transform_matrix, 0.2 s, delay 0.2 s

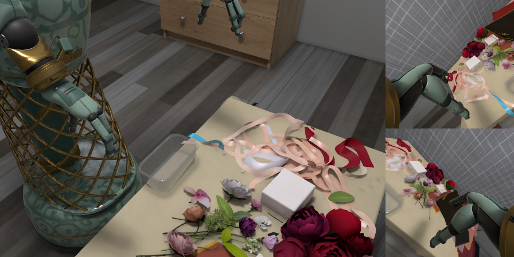R 365 -173 659, 0 0 -100, 100 0 0, 81, tips 13 -10 103, 18 89 104, 3 90 105. L 401 206 732, 0 0 -100, -100 0 0, 78, tips 13 10 103, 16 -89 104, 3 -72 103. Camera 762 -447 1069, -42 63 -65, 84 55 -1
right matrix: 0.000 1.000 -0.002 0.365 1.000 0.000 -0.002 -0.173 -0.002 -0.002 -1.000 0.659; gripper: 0.081; thumb: 0.013 -0.010 0.103; index: 0.018 0.089 0.104; middle: 0.003 0.090 0.105
left matrix: 0.000 -1.000 -0.002 0.401 -1.000 0.000 -0.002 0.206 0.002 0.002 -1.000 0.732; gripper: 0.078; thumb: 0.013 0.010 0.103; index: 0.016 -0.089 0.104; middle: 0.003 -0.072 0.103

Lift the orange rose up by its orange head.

right matrix: 0.000 1.000 -0.001 0.365 1.000 0.000 -0.001 -0.173 -0.001 -0.001 -1.000 0.659
left matrix: 0.000 -1.000 -0.001 0.401 -1.000 0.000 -0.001 0.206 0.001 0.001 -1.000 0.732; gripper: 0.061; index: 0.014 -0.089 0.104; middle: 0.005 -0.036 0.065
